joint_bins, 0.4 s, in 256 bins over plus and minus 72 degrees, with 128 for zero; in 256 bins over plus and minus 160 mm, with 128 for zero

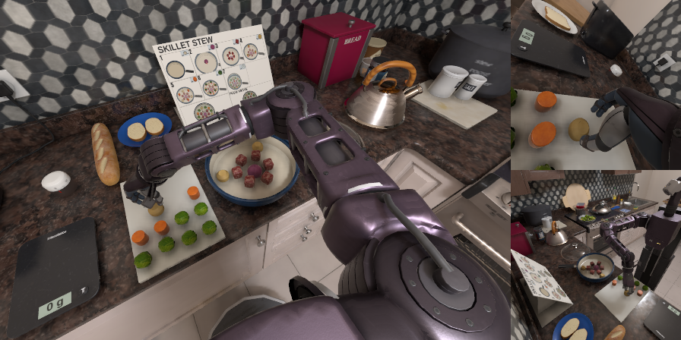R joints 86 23 -101 104 58 -48 43, 483 70 74, 0 0 -100, 64 76 0, 41, tips 13 12 105, 20 66 105, 6 66 105, -9 34 55, -18 33 50. Torso joints 729. Base. Camera 117 -39 540, 54 -31 -79, -50 -87 0

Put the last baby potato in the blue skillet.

120 127 126 123 120 132 129 150 128 127 128 128 130 128 128 130 128 128 128 128 128 128 128 128 128 128 128
